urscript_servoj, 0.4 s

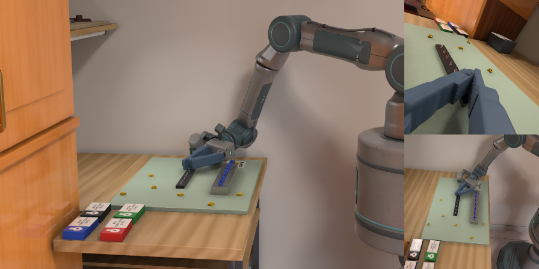R joints 20 74 80 83 79 21, 672 28 41, 30 93 -22, 95 -29 8, 0. Torso joints 222. Base. Camera -243 1725 536, 44 -87 -21, -89 -45 -1
servoj([0.3426, 1.2961, 1.3988, 1.4473, 1.3795, 0.3715])
rq_move(255)
set_torso([0.222])
set_base([0.000, 0.000, 0.0000])

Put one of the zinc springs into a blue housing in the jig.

servoj([0.3465, 1.2693, 1.4347, 1.4739, 1.3637, 0.3750])
rq_move(230)
set_base([0.000, 0.000, -0.0001])
